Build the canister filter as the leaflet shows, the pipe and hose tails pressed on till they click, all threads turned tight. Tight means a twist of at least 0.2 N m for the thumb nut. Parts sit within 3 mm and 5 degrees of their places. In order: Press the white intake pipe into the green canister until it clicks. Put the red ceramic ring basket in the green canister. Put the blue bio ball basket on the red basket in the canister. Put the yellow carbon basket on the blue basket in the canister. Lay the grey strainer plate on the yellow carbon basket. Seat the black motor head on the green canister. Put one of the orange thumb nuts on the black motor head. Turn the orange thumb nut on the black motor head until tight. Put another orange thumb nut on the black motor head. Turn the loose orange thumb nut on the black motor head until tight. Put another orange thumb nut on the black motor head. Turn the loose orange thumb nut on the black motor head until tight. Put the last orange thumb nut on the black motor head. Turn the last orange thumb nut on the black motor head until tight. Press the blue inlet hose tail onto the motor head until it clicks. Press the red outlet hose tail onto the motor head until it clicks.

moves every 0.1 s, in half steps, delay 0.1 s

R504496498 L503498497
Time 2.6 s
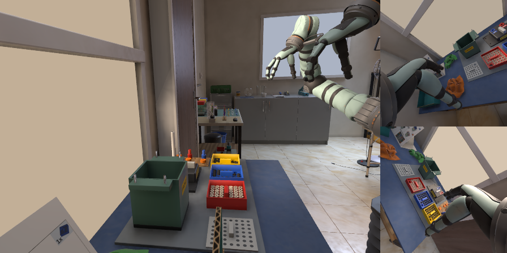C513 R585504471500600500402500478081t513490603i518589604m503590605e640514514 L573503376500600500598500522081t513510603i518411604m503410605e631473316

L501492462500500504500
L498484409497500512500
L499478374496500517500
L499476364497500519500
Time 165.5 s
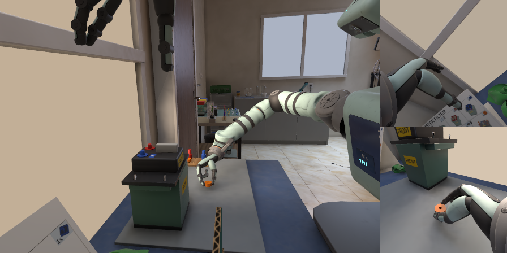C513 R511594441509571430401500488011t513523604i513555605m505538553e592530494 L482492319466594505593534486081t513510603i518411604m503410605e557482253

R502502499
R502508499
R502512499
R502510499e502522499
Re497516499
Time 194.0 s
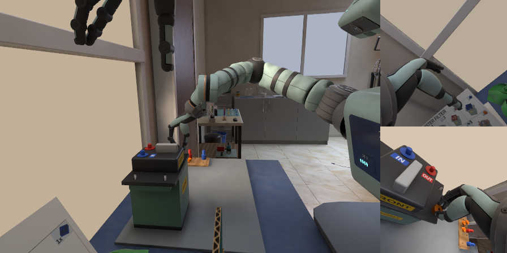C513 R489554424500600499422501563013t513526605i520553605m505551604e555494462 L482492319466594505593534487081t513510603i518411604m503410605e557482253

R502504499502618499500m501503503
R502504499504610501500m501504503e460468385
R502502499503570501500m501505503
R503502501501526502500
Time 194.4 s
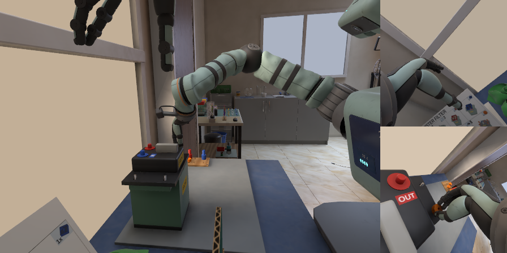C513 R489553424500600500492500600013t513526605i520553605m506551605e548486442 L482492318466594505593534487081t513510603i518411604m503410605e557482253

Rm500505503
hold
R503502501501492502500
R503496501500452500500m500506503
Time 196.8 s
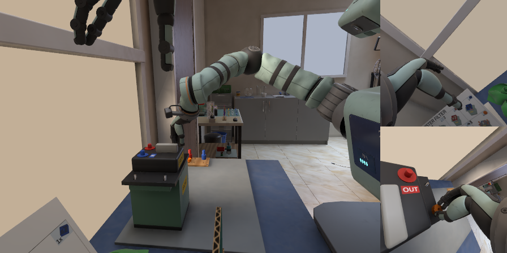C513 R489554424501600498467502594013t513526605i520553606m505550604e550488450 L482492319466594505593534487081t513510603i518411604m503410605e557482253

R503488501501432502500i500499499m500503502
R504490507499392503500
R506492506499386503500m500501500
R505494502499384503500m500499499
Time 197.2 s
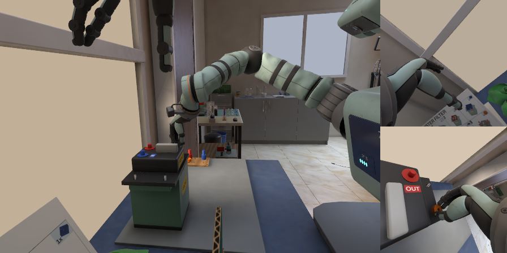C513 R489552424501600499442501582014t513526605i520552605m505554607e553490457 L482492319466594505593534487081t513510603i518411604m503410605e557482253

R503496501501384502500i500501501
R501496502501384502500m500499499
R501498502498382501500
R501504504498382501500m500500499
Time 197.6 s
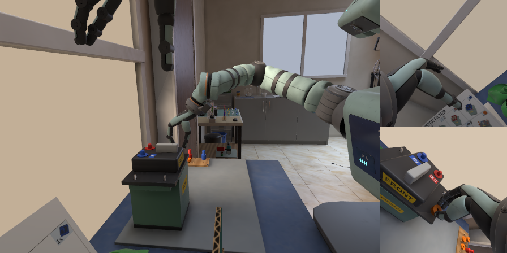C513 R489552424501600501400501496014t513526605i520553606m505553606e566504479 L482492319466594505593534487081t513510603i518411604m503410605e557482253

R501508504497400503500
R501508502498482501500
R502506499500570500500
R503504497500610500500e479456469
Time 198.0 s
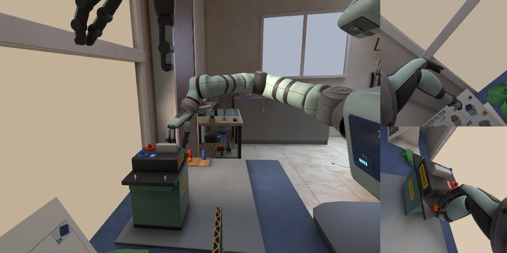C513 R489554425500600500412500452014t513526605i520553606m505552605e568509481 L482492319466594505593534486081t513510603i518411604m503410605e557482253

R501504497500618500500m500500501
R499504498500618500500
R500504500502618499500m500500502
R500504500502618499500i500499499
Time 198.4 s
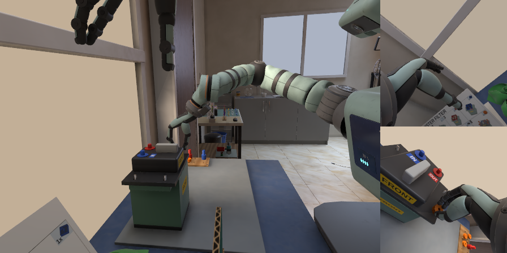C513 R489554424500600499406501534014t513526605i520553606m505552604e561499472 L482492319466594505593534487081t513510603i518411604m503410605e557482253

R500502500502618499500
R502500499502620499500m500503503
R502498499503602501500m500504503e464468394
R502492499503520501500
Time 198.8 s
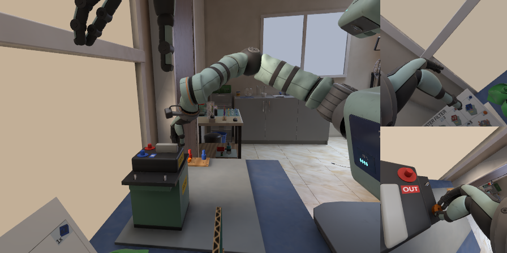C513 R489554424501600499467502594013t513526605i520553605m505550604e550489451 L482492319466594505593534487081t513510603i518411604m503410605e557482253

R503486501501432502500m500504503
R504488507501394502500
R504492507499386503500m500500499
R503496503499382503500i500500501m500499498
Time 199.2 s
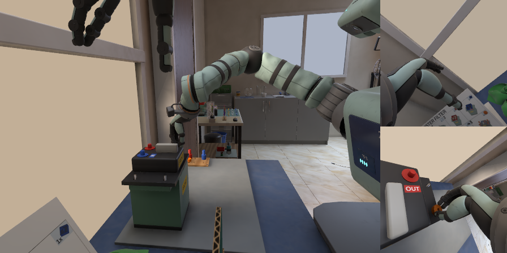C513 R489552424501600500443501582015t513526605i520552605m505554607e553490457 L482492318466594505593534487081t513510603i518411604m503410605e557482253

R503496501499384503500m500498498
R503496501501384502500
R503498503500384500500
R501504504498382501500
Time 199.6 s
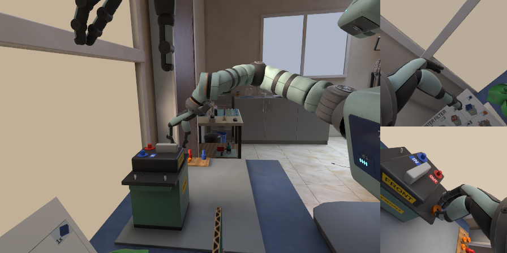C513 R489552424501600500400501507014t513526605i520552606m505553605e564502476 L482492319466594505593534487081t513510603i518411604m503410605e557482253

R499508503496398501500
R499508503496482501500
R502508499500570500500
R505504496502610499500e479458471
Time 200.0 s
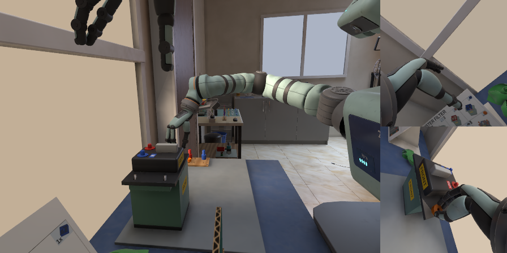C513 R489554425500600500412500452013t513526605i520552606m505552605e568509481 L482492319466594505593534486081t513510603i518411604m503410605e557482253

R502504495500618500500m500501501
R499504498500618500500i500500499
R500504500500618500500e439450415
R500504500502620499500
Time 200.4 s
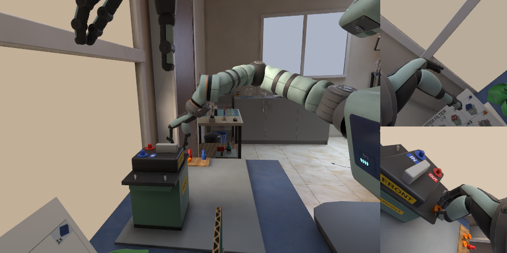C513 R489554424500600499406501534014t513526605i520552606m505553605e561499472 L482492319466594505593534487081t513510603i518411604m503410605e557482253

R502504499502620499500i500501500
R502500499502618499500m501502502
R500498500502602499500
R500492500503520501500m501502502
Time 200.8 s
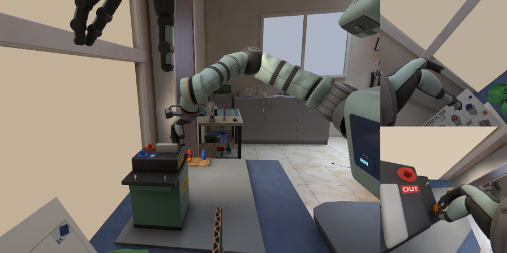C513 R489554424501600499476502597014t513526605i520553605m505552604e548487446 L482492318466594505593534487081t513510603i518411604m503410605e557482253

R503486501501432502500m500502502
R506488504501392502500i500499500
R506492506499384503500m499499500
R504496505499384503500m500499499
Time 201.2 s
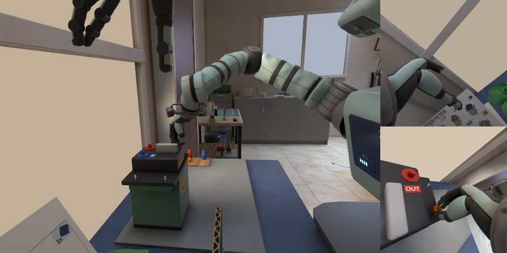C513 R489552424501600499443501582015t513526605i520553605m506554606e553490457 L482492318466594505593534487081t513510603i518411604m503410605e557482253

R503496501499384503500m500499499e552554584
R503496501499384503500
R501498502498384501500
R501504504500382500500
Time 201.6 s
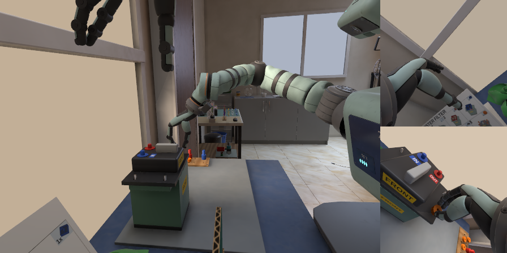C513 R489552424501600500400501507014t513526605i520553605m506553605e564501476 L482492319466594505593534486081t513510603i518411604m503410605e557482253

R501508504499392503500
R501504502497434503500
R499500498496476501500
R501500497
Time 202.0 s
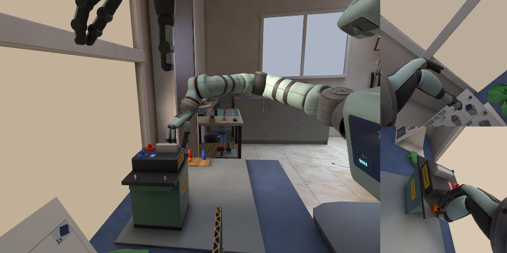C513 R489554425500600500420500439014t513526605i520553605m506553605e567510481 L482492319466594505593534486081t513510603i518411604m503410605e557482253

R502498499500500500500
R502498499502508499500
R504502499501550497500
R504504499501594497500
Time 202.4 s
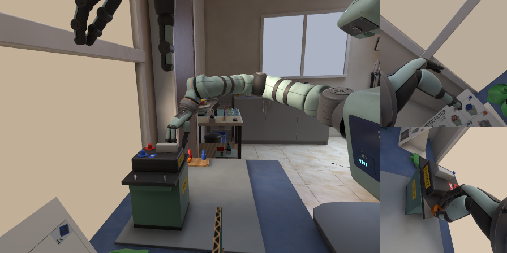C513 R489554425500600500420500440014t513526605i520553605m506552605e567510481 L482492319466594505593534487081t513510603i518411604m503410605e557482253

R504504499500612500500
R502504499500616500500
R502504499500618500500e448450433
R499504498502618499500m499500501
